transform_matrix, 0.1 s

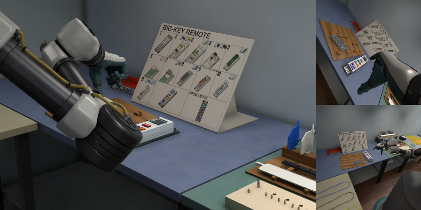R 416 -378 183, 17 -18 -97, 94 -27 21, 72, tips 15 -12 123, 15 106 124, 6 44 74, -10 40 66, -21 39 60. Base. Camera -866 -582 582, 95 6 -32, 6 -100 -1
matrix: 0.295 0.941 0.165 0.416 0.948 -0.266 -0.176 -0.378 -0.121 0.208 -0.970 0.183; gripper: 0.072; thumb: 0.015 -0.012 0.123; index: 0.015 0.106 0.124; middle: 0.006 0.044 0.074; ring: -0.010 0.040 0.066; little: -0.021 0.039 0.060
base: 0.000 0.000 0.000

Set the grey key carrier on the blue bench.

matrix: 0.298 0.946 0.126 0.417 0.948 -0.278 -0.157 -0.369 -0.114 0.166 -0.980 0.173; index: 0.016 0.106 0.124; ring: -0.010 0.040 0.067; little: -0.021 0.040 0.061
base: 0.000 0.000 0.001
